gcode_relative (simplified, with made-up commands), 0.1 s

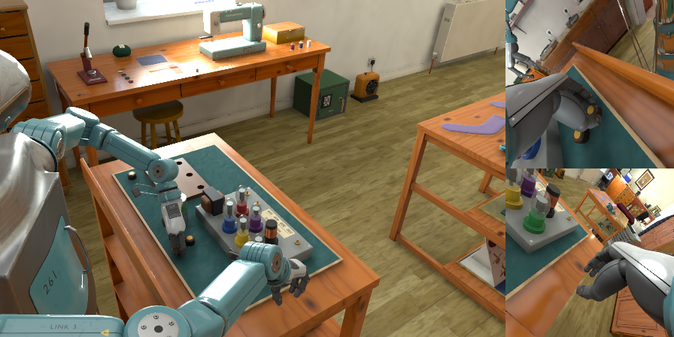R 581 60 104, 0 0 -100, 81 58 0, 32, tips 15 23 125, 21 70 126, 4 70 126. L 301 308 32, 0 0 -100, -36 93 0, 23, tips 15 -29 124, 21 -66 125, 4 -67 125. Base. Camera 419 -603 915, 9 82 -56, 100 -9 3

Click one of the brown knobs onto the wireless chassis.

T1 G91 G1 X0.0 Y0.0 Z0.0 A0.0 B0.0 C0.0 S32.5
T2 G91 G1 X6.3 Y-2.9 Z16.8 A0.0 B0.0 C3.3 S7.8
